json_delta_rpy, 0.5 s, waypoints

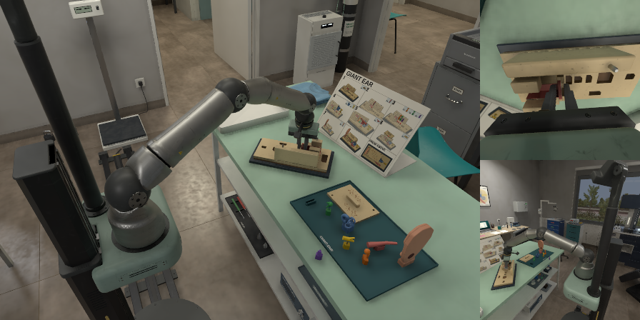R 728 204 77, 12 12 -98, -74 68 -1, 15. Base. Camera 48 -720 920, 31 71 -63, 91 -42 -2

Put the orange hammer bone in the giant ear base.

{"arm": {"position": {"x": -2.1, "y": -13.1, "z": 46.5}, "rotation": {"roll": -0.1, "pitch": 0.0, "yaw": -0.3}, "grip": 0.32}}
